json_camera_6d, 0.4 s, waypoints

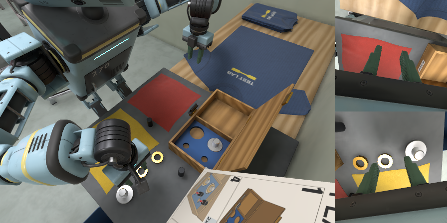R -93 186 504, 7 61 79, -65 63 -42, 49. L 116 -231 731, 1 58 81, 76 52 -38, 36. Base. Camera 1464, -2 -58 -81
{"right": {"position": [-0.093, 0.186, 0.504], "rotation": [0.759, 0.481, -0.439, -0.647, 0.634, -0.424], "gripper": 0.049}, "left": {"position": [0.116, -0.231, 0.731], "rotation": [0.646, -0.627, 0.436, 0.763, 0.521, -0.383], "gripper": 0.036}, "base": [0.000, 0.000, 0.000]}

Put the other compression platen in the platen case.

{"right": {"position": [-0.162, 0.226, 0.488], "rotation": [0.762, 0.519, -0.387, -0.647, 0.629, -0.431], "gripper": 0.052}, "left": {"position": [0.116, -0.231, 0.731], "rotation": [0.646, -0.627, 0.435, 0.763, 0.521, -0.382], "gripper": 0.036}, "base": [0.000, 0.000, 0.000]}
